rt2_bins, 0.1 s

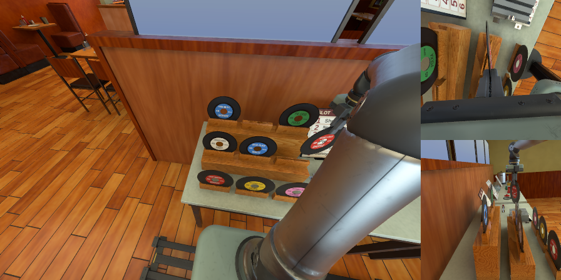R 458 -233 358, 0 0 -100, -95 -31 0, 1. Base. Camera 11 162 727, 66 10 -74, 15 -99 0

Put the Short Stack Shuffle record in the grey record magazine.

0 126 119 130 128 128 142 255 128 128 128
